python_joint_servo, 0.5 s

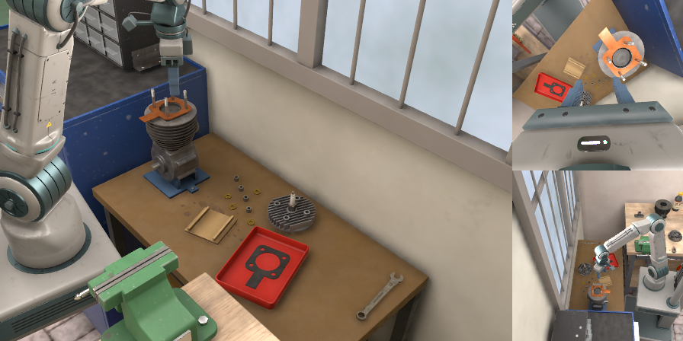R joints 51 15 81 111 -15 67 -117, 433 134 335, 0 1 -100, 46 89 1, 56. Torso joints 502. Base. Camera -38 -881 943, 45 65 -61, 83 -56 2
arm.servo_j([0.893, 0.258, 1.411, 1.936, -0.262, 1.173, -2.048])
arm.gripper.move(0.056)
torso.move(0.502)
base.move(0.000, 0.000, 0.000)

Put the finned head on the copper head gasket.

arm.servo_j([0.761, 0.309, 1.071, 1.799, -0.277, 1.200, -1.475])
